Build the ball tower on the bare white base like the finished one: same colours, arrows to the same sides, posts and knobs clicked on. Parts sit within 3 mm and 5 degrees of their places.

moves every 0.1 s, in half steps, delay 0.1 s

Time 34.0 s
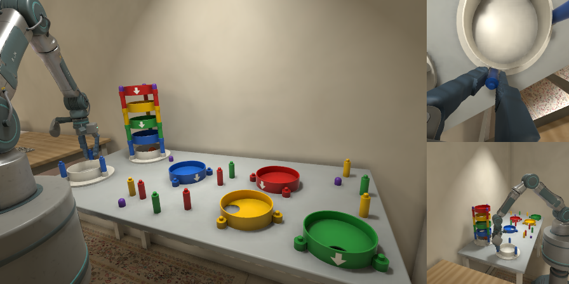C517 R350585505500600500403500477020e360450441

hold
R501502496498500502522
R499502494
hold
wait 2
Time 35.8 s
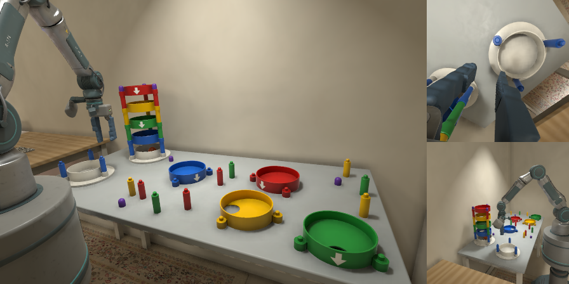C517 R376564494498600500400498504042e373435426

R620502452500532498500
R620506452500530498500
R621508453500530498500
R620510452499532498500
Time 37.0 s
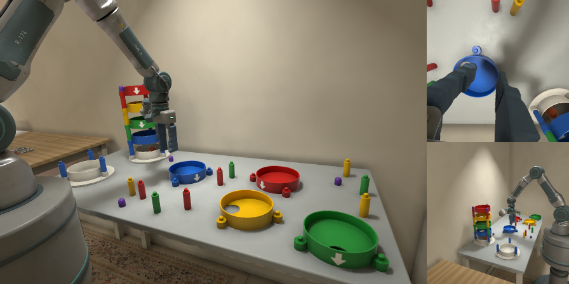C517 R450570465497600500425498566042e409436414

R610536458500530497500
R599540464500528497500
R573542472500522497500
R542538484500514497500
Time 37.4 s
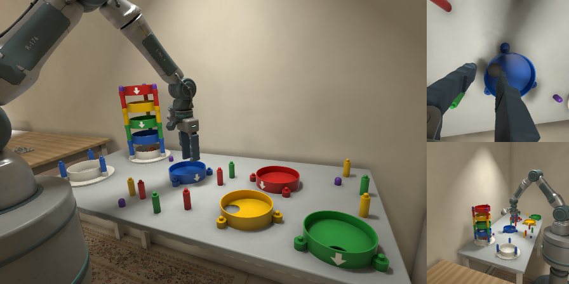C517 R472577457497600501440498580042e423443413

R516526494500508497500
R506512499
hold
hold
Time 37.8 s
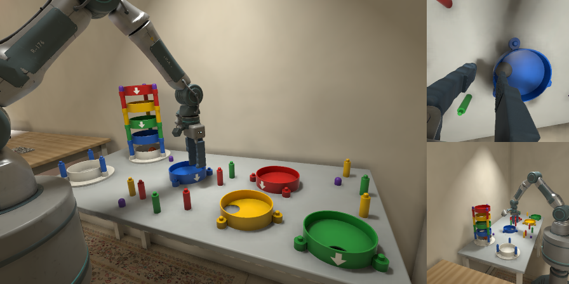C517 R476581456498600500444499583042e428447414

hold
hold
R497500501
R496500502
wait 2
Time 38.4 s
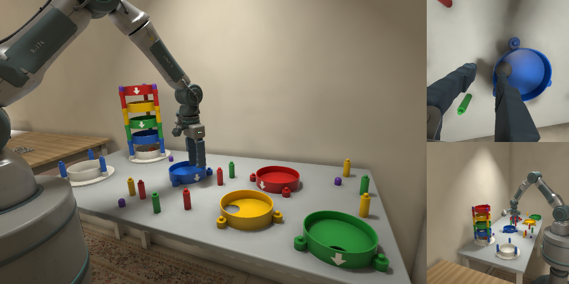C517 R476581456499600501444499583042e428447414

hold
R496514502
R496528502499500497500
R497540501
R499544497
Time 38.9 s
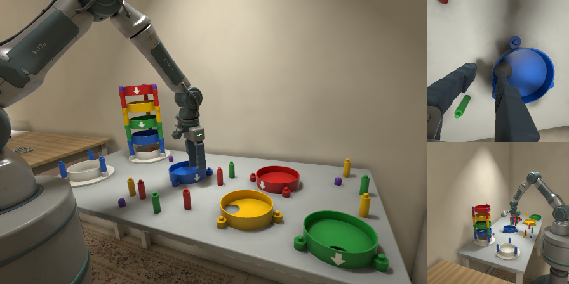C517 R475585457499600500444500583042e428448415

R502544494
R503544492
R502534494
R501526496
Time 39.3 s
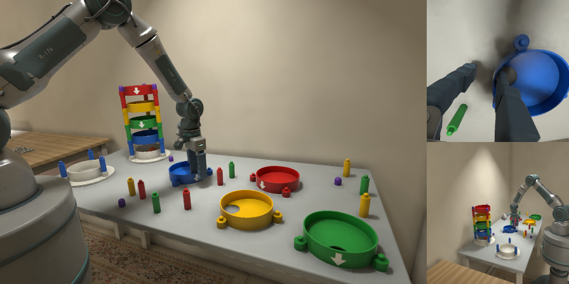C517 R476594455499600500444500583042e432453418

R499512497
hold
R498500499498500499500
hold
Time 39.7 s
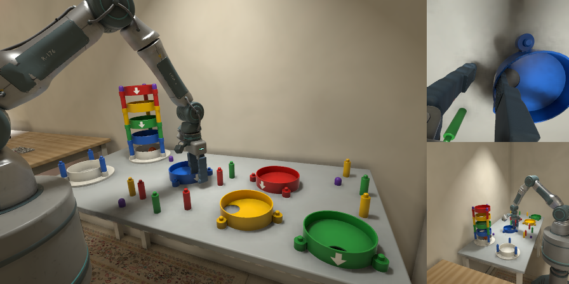C517 R476596455500600500444500583042e433455418

hold
R497502498500500500460
R497500498500500500460
R498500499501500498460
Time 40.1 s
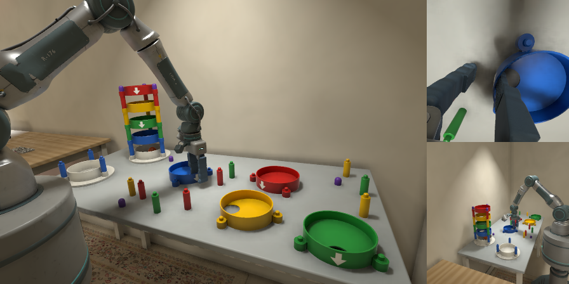C517 R476596455500600499444500583036e433455419

R497500501501500498474
hold
hold
R498498499500500500500
R497482501500498500500
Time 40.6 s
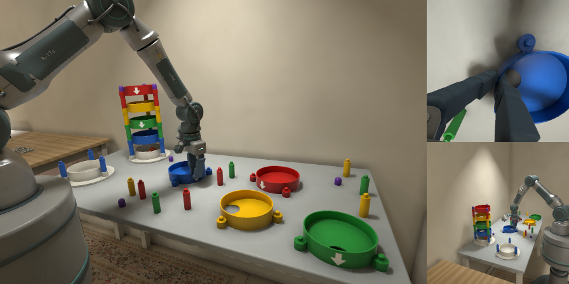C517 R476596455500600500444500583003e433455419

R492464504500492500500
R471448521500480500500
R445440542502466501500
R420440560500454500500
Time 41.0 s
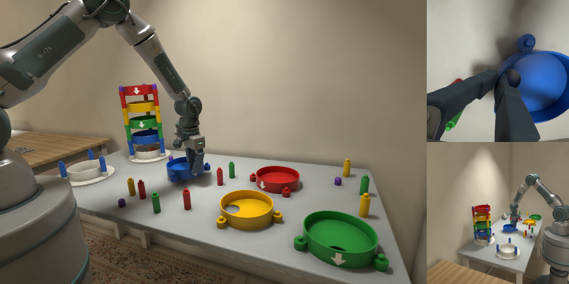C517 R474590457500600500438500579003e430451418

R406446566500450500500
R395454566501448501500
R391458565501448502500
R388462562501448502500
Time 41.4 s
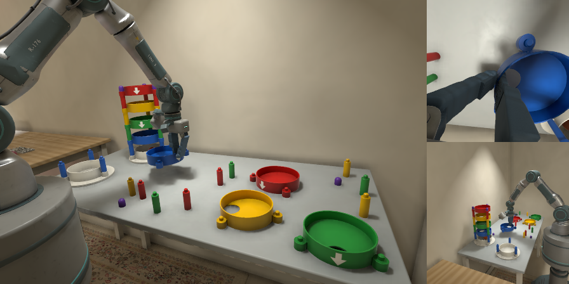C517 R456579470501600500415501553003e416443420

R386464558501448502500
R381468553501448504500
R379470550501448502500
R378474544500448502500
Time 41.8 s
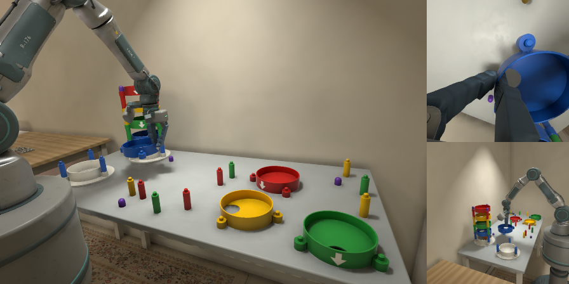C517 R433571482501600500402501518003e402438423

R375474540500448502500
R373478534500448504500
R372482530500448502500
R370488524500448502500
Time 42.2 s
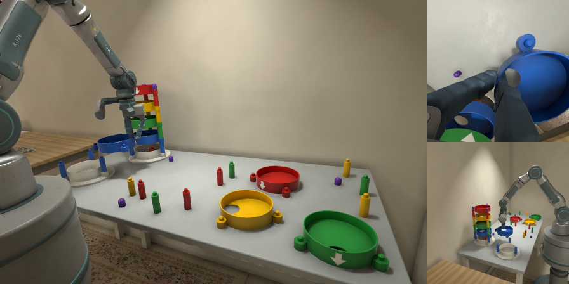C517 R407565491501600500402501480003e388436424

R371492519499448502500
R377500514500450504500
R391510510501456503500
R423522505501466503500
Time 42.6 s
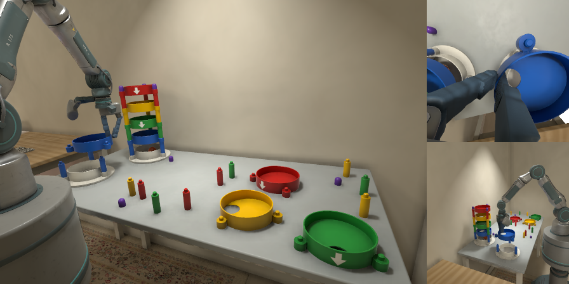C517 R381563495501600500416501446003e376435425

R454526500500478503500
R483520498500490503500
hold
hold
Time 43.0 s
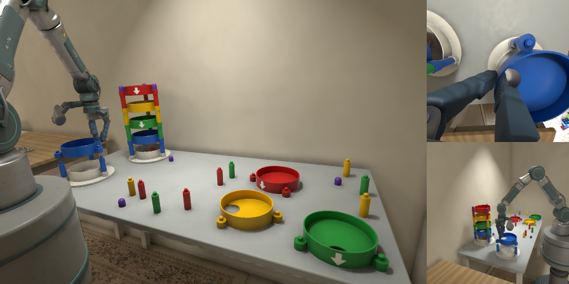C517 R370568496500600501427501432003e371437428

hold
hold
R501500499499500501500
R504500496
hold
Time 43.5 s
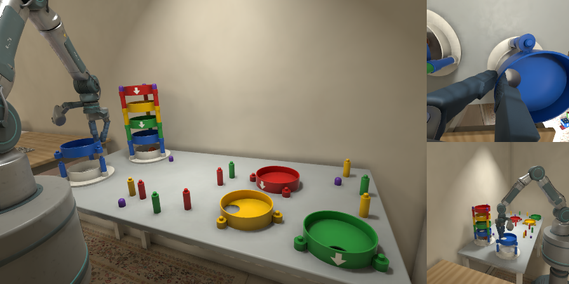C517 R370568496500600500427500432003e371437428

hold
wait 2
R501504499
R501510499
R501512499
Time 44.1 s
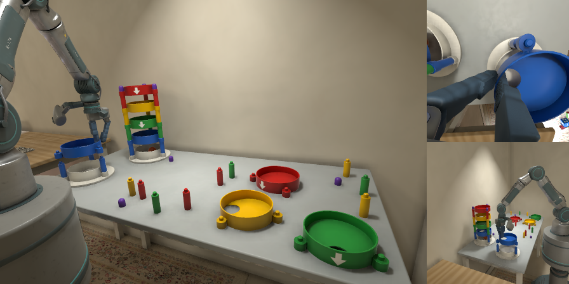C517 R370568496500600500427500432003e371437428

R501512499499500501500
R501512499
R501512499
R501512499
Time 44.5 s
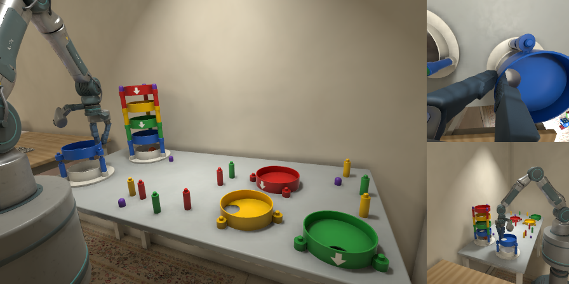C517 R370571496499600499427499432003e372438430

R501512499
R501512499
R500512497
R500512497
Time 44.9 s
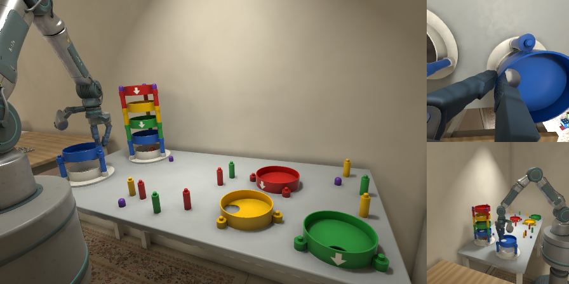C517 R370573496499600499427499432003e372439431

R500512497
R501512499
R501516499
R501500499
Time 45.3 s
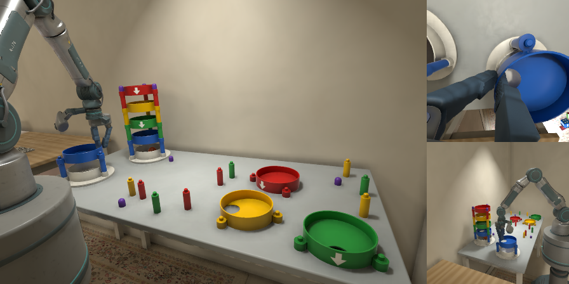C517 R370574496499600499427499432003e372440432

hold
hold
hold
hold
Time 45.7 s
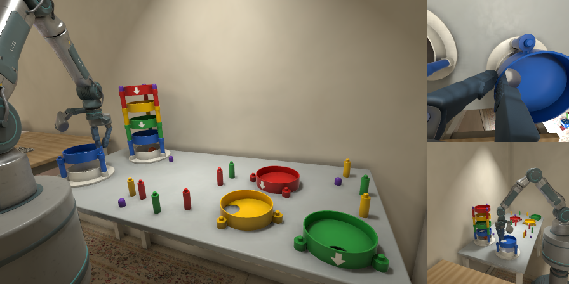C517 R370574496499600499427499432003e372440432

hold
R500502497500500500536
hold
hold
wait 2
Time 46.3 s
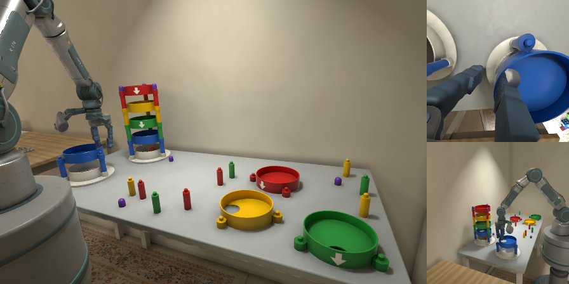C517 R370575496499600499427499432041e371440432

hold
R500492497
R498474496501500499500
R500456494
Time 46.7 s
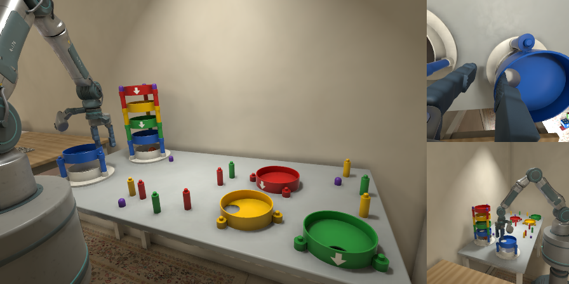C517 R370573496499600499427499432042e371440432

R501446493
R517450491500502500500
R548468484500504500500
R583488476500506500500
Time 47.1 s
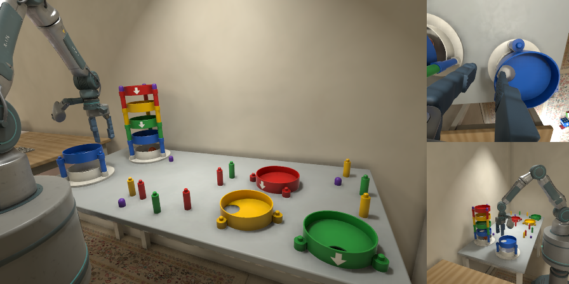C517 R372563495500600500426500432042e372435425

R606500470500508500500
R618506466500510500500
R622508465500512500500
R623508464498512499500
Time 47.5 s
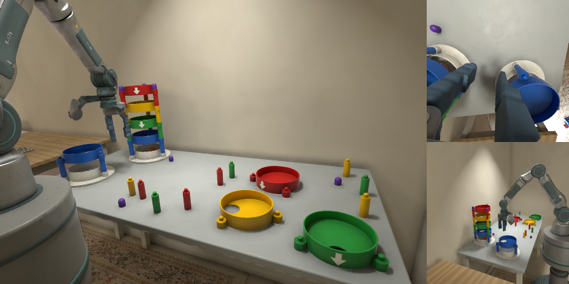C517 R394563489499600500422500437042e381433422

R624508465500510497500
R623510465500510497500
R623512466500510497500
R622512465499510497500
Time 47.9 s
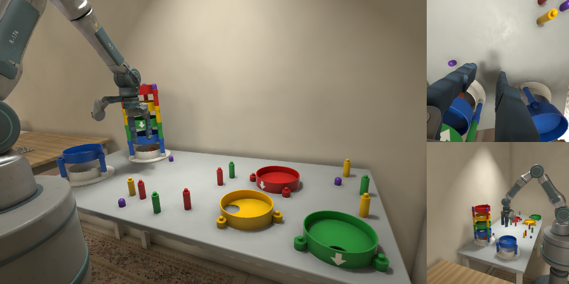C517 R419564482499600500418499443042e392433419

R621512466499510497500
R621512466501510498500
R623514465499512497500
R623514466499512497500
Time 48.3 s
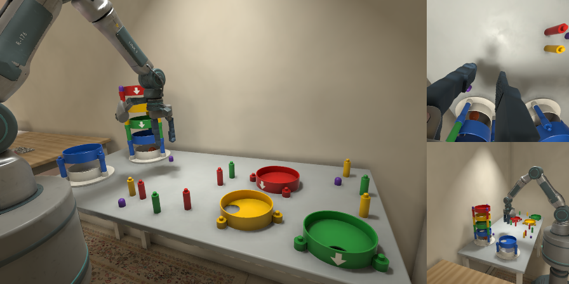C517 R444567475499600500414499449042e405436418

R621516465499510497500
R621516465501510498500
R620516467499510497500
R621516468499510497500
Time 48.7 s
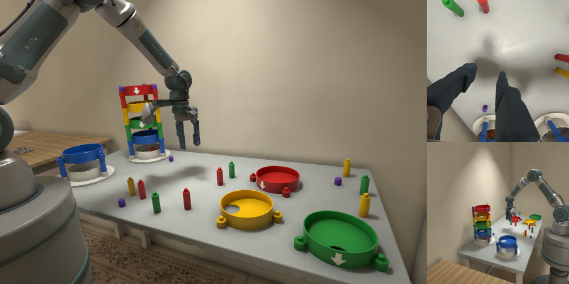C517 R470570468499600501410499456042e418442416

R619518467499510497500
R616520466501510498500
R606520469501510498500
R590520476499508497500
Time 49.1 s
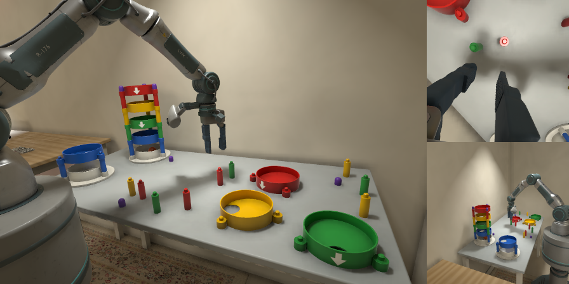C517 R494573462499600500407499463042e432451415

R562518483499506497500
R536514490
R515508495
hold
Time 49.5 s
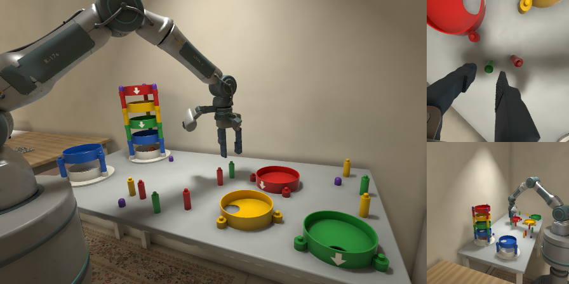C517 R506577458499600500406499466042e441459414

hold
hold
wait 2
R496500501
R494500500
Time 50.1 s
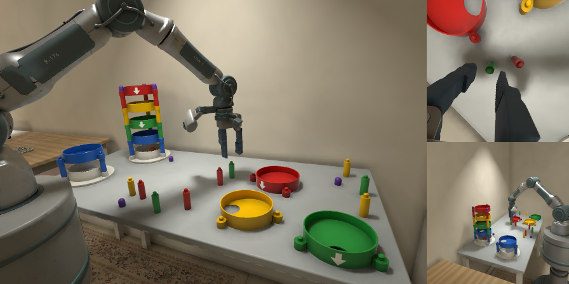C517 R507577458500600500406500466042e441459414

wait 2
R498500499
hold
R499516502500502500500
R503538503
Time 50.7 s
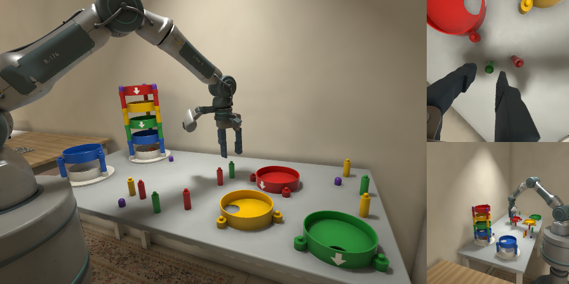C517 R506577459500600500406500466042e441459414

R507558505
R508564503
R504556501
R502540501
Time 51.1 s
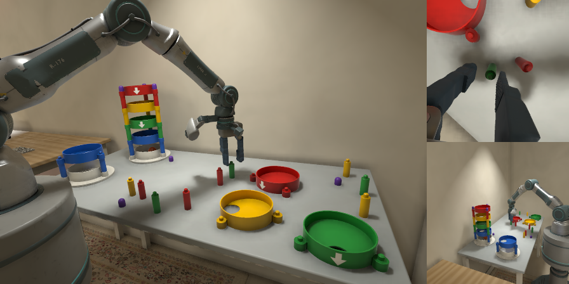C517 R507587459500600500406499467042e444466416

R502522501
hold
hold
hold
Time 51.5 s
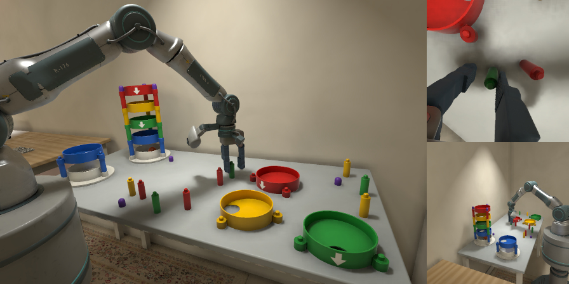C517 R508593460500600500406500467042e446470417

R498500499500500500460
R498500499500500500460
R498500499500500500460
R496500499501500498470
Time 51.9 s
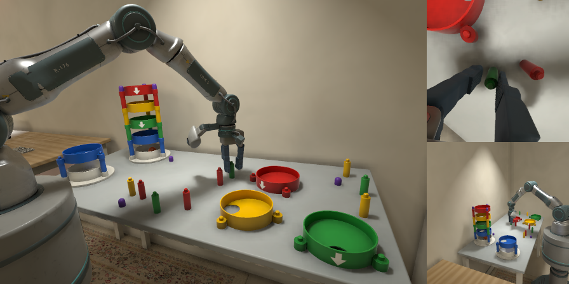C517 R508592460500600500406500467021e446470417

hold
R498500499500500500500
R497494501
R494480500
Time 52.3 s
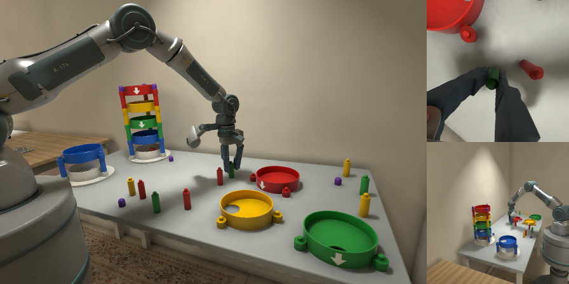C517 R508592460500600500406500467020e446469417

R477464505
R449452514500502500500
R418448522
R397450528500502500500
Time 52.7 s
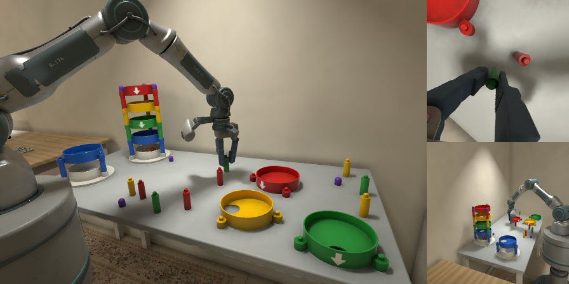C517 R501585462500600500405500468020e442463417

R388456532
R382460531499502502500
R382464532
R380466532499502502500
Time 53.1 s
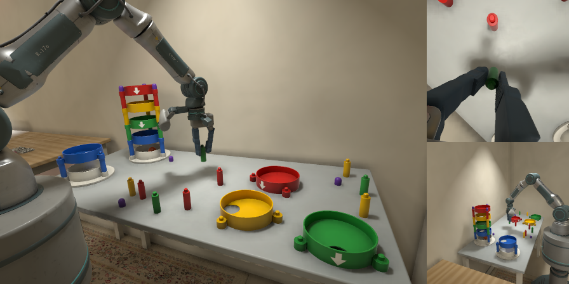C517 R478575468501600500405501469020e428450418

R379468534
R379470535502502501500
R380472535
R378474532499502502500
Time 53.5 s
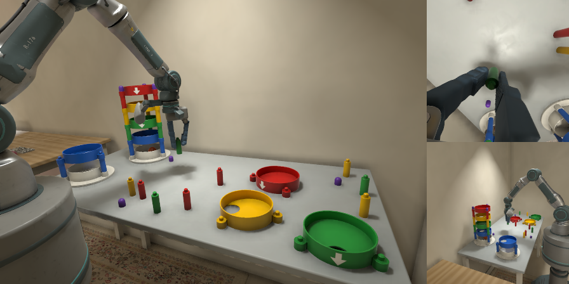C517 R454569475501600500404501470020e413441419

R378474534499502502500
R379476533499502502500
R379476534501502502500
R379478534501502502500
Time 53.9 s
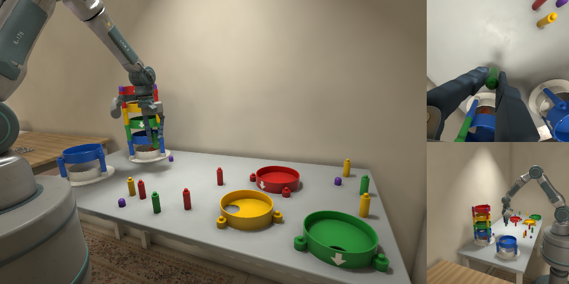C517 R429563482501600500404501472020e399435419

R379478535501502502500
R378482533499502502500
R378482533499502502500
R378484536501502502500
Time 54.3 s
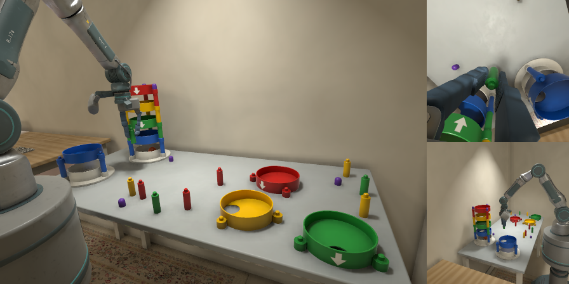C517 R404559489501600500404501474020e387432419

R378484536501502502500
R376486535
R377490533499502502500
R377494535
